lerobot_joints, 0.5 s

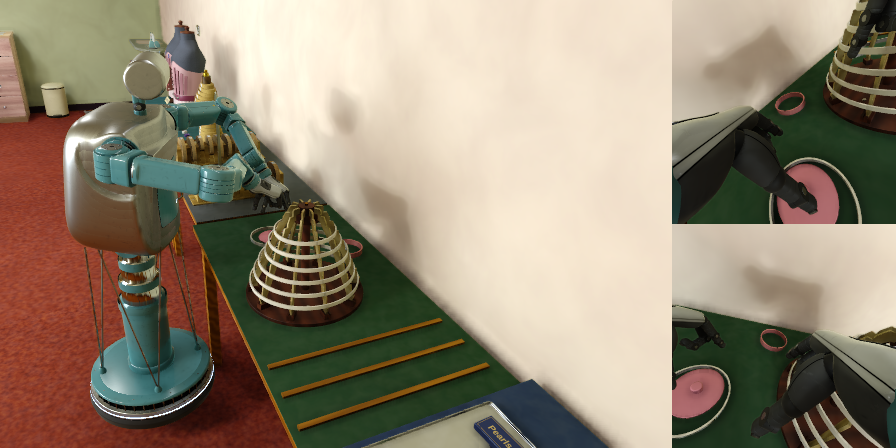R joints 95 16 -101 110 -138 71 -66, 477 56 202, -1 34 -94, 100 -3 -2, 71, tips 15 -12 123, 15 105 124, 6 43 74. L joints 95 61 -119 117 31 -35 96, 486 212 122, -1 -35 -94, -100 1 1, 69, tips 15 12 123, 16 -101 125, 6 -43 75. Torso joints 279. Base. Camera 658 -1591 950, 3 90 -44, 100 -1 4
{"right_j1.pos": 94.7, "right_j2.pos": 16.1, "right_j3.pos": -100.5, "right_j4.pos": 110.3, "right_j5.pos": -138.4, "right_j6.pos": 71.1, "right_j7.pos": -65.9, "right_grip.pos": 74, "right_thumb_x.pos": 14.9, "right_thumb_y.pos": -12.0, "right_thumb_z.pos": 122.9, "right_index_x.pos": 15.2, "right_index_y.pos": 104.7, "right_index_z.pos": 124.1, "right_middle_x.pos": 5.9, "right_middle_y.pos": 43.3, "right_middle_z.pos": 74.3, "left_j1.pos": 95.3, "left_j2.pos": 61.3, "left_j3.pos": -118.8, "left_j4.pos": 117.1, "left_j5.pos": 31.1, "left_j6.pos": -34.7, "left_j7.pos": 95.9, "left_grip.pos": 72, "left_thumb_x.pos": 15.4, "left_thumb_y.pos": 12.1, "left_thumb_z.pos": 123.0, "left_index_x.pos": 15.8, "left_index_y.pos": -101.4, "left_index_z.pos": 125.1, "left_middle_x.pos": 6.2, "left_middle_y.pos": -43.4, "left_middle_z.pos": 74.6, "t1.pos": 279.0, "forward.pos": 0.0, "left.pos": 0.0, "turn_left.pos": 0.0}

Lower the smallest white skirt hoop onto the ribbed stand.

{"right_j1.pos": 82.2, "right_j2.pos": 2.6, "right_j3.pos": -107.3, "right_j4.pos": 94.8, "right_j5.pos": -151.8, "right_j6.pos": 67.6, "right_j7.pos": -59.9, "right_grip.pos": 74, "right_thumb_x.pos": 15.3, "right_thumb_y.pos": -11.4, "right_thumb_z.pos": 123.2, "right_index_x.pos": 15.2, "right_index_y.pos": 105.4, "right_index_z.pos": 123.8, "right_middle_x.pos": 5.9, "right_middle_y.pos": 44.0, "right_middle_z.pos": 74.6, "left_j1.pos": 88.5, "left_j2.pos": 69.4, "left_j3.pos": -120.0, "left_j4.pos": 113.1, "left_j5.pos": 23.9, "left_j6.pos": -24.2, "left_j7.pos": 93.3, "left_grip.pos": 72, "left_thumb_x.pos": 16.2, "left_thumb_y.pos": 11.6, "left_thumb_z.pos": 123.1, "left_index_x.pos": 15.8, "left_index_y.pos": -105.1, "left_index_z.pos": 123.6, "left_middle_x.pos": 6.2, "left_middle_y.pos": -43.4, "left_middle_z.pos": 74.5, "t1.pos": 278.6, "forward.pos": 0.1, "left.pos": -0.2, "turn_left.pos": 0.0}
